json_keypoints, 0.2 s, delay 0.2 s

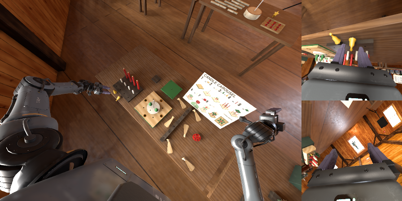R 619 -486 397, 73 -61 -31, 68 56 48, 94. L 381 583 74, 45 -46 -77, 71 70 0, 40. Base. Head 30 69. Camera 208 28 917, 31 18 -93, 50 -87 0
{"right": {"points": [532.2, -412.4, 433.9, 580.9, -517.9, 369.4, 658.0, -454.0, 423.9]}, "left": {"points": [326.6, 637.8, 166.1, 402.1, 604.1, 74.1, 359.5, 561.9, 74.2]}, "base": [0.0, 0.0, 0.000], "head": [0.524, 1.200]}

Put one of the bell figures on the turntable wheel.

{"right": {"points": [532.3, -412.8, 434.2, 581.0, -518.3, 369.8, 658.1, -454.3, 424.2]}, "left": {"points": [347.6, 617.5, 133.3, 423.2, 583.9, 41.4, 380.7, 541.7, 41.3]}, "base": [0.0, -0.1, 0.000]}
